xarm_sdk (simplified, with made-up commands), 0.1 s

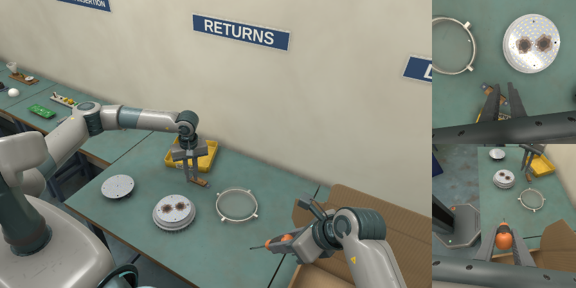R 421 -349 272, 15 55 -82, 97 -26 0, 32. L 633 90 87, 0 0 -100, -75 66 0, 19. Base. Camera -49 -470 968, 65 42 -63, 54 -84 -1
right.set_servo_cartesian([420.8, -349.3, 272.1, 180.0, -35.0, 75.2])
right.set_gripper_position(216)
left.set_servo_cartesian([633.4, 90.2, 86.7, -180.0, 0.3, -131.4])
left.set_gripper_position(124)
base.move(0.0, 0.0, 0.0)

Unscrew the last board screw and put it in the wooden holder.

right.set_servo_cartesian([420.7, -349.2, 272.4, 179.9, -35.0, 75.3])
right.set_gripper_position(0)
left.set_servo_cartesian([607.8, 77.5, 85.8, -179.8, -0.1, -163.9])
base.move(-0.1, -0.1, 0.0)
